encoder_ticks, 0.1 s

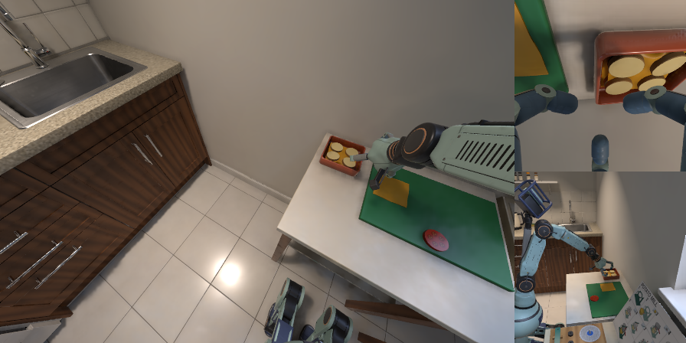R joints -11 5 110 1 16 -53, 557 111 83, 57 15 -81, 35 85 40, 48, tips 0 -32 133, 28 16 133, -28 16 133. Torso joints 80. Base. Camera 65 246 514, 49 29 -82, 50 -86 0
1926,2103,3300,2058,2231,1449,48,0,-32,133,28,16,133,-28,16,133,80,0,0,2048

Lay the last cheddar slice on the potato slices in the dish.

1949,2078,3328,2056,2241,1605,48,0,-32,133,27,16,133,-28,16,133,80,0,0,2048
